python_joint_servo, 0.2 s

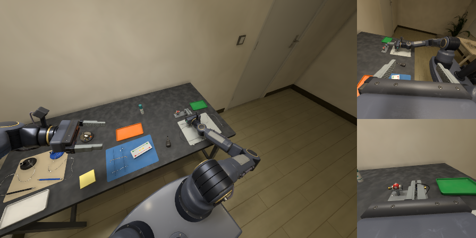R joints 94 100 77 98 -43 -20 102, 559 -479 864, 98 -17 -7, -17 -99 0, 4. L joints -2 22 -3 95 45 87 72, 408 64 1169, -26 -88 -39, -96 23 14, 110. Torso joints 542. Camera 36 -44 1552, 54 -36 -76, -56 -83 0
right.servo_j([1.648, 1.749, 1.352, 1.716, -0.746, -0.340, 1.787])
right.gripper.move(0.004)
left.servo_j([-0.035, 0.383, -0.049, 1.654, 0.788, 1.518, 1.263])
left.gripper.move(0.110)
torso.move(0.542)

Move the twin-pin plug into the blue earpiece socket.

right.servo_j([1.642, 1.753, 1.356, 1.709, -0.750, -0.337, 1.788])
right.gripper.move(0.000)
